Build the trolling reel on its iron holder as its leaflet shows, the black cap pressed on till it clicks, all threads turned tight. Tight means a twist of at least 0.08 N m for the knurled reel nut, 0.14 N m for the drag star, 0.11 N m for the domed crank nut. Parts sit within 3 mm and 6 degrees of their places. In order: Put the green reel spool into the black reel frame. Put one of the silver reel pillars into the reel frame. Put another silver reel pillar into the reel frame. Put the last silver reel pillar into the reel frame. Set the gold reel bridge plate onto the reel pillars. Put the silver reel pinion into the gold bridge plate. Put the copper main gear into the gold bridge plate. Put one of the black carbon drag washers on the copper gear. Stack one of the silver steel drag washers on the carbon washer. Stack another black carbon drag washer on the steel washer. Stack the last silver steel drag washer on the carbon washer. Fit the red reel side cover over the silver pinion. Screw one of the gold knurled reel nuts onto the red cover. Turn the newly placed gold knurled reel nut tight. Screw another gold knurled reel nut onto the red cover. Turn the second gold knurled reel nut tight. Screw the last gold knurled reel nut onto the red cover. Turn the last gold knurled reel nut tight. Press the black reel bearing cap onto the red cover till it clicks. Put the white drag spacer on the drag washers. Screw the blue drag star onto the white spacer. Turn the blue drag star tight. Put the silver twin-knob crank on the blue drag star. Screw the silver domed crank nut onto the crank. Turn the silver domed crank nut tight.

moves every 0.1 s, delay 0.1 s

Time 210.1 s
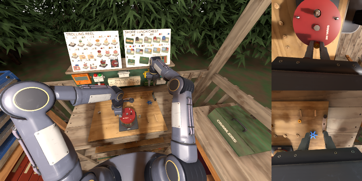C545 R535639404500600500598500521038e552575327 L471651335500600500484500401016e425550288

L500499499500557500500
L500499499500557500500
L500499499500558500500
L500499499500559500500
L500499499500558500500e484514509
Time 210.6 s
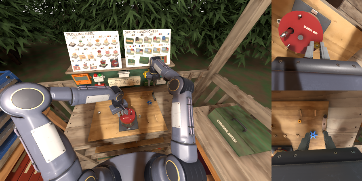C545 R535639404500600500598500521038e552575327 L471651335500600500410500456016e419554290

L500499499500554500500
L500499499499535500500
L500499499500513500500
L500499499500502500500
hold
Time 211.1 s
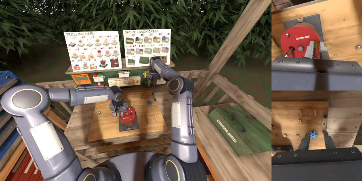C545 R535639404501600500598500521038e552575327 L471652335500600500401500516016e414559293

L500499499500499500510
L500499499500496500509
L500499499500489500500
L500499499500471500500
L500499499500452500500
L499499499500443500500
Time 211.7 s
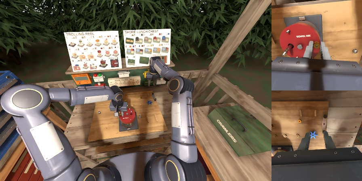C545 R535640404501600500598500521038e552575327 L471652335500600500401500486025e417556292

L499499498500441500500
L500500498500441500500
L500500499500441500500
L500499499500441500500
L500499499500441500500
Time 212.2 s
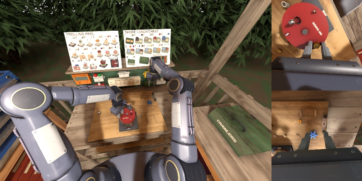C545 R535640404501600500598500521038e552575327 L471652335500600500465500406025e423551288

L500499499500442500500
L500499499500441501500
L500499499500441501500
L500500499500442500500
L499499499500442500500
